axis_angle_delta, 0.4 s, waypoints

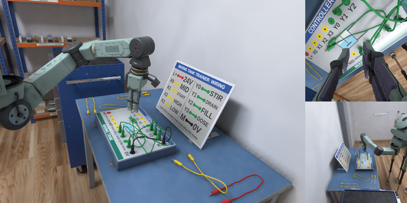R 621 -204 197, 1 14 -99, -90 -42 -7, 25. Base. Camera 135 -739 560, 67 60 -43, 69 -72 6

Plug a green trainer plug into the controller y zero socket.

position: 4.2 3.6 -1.9; rotation: 0.20 0.15 -0.97 29.7
base: 0.0 0.0 0.0
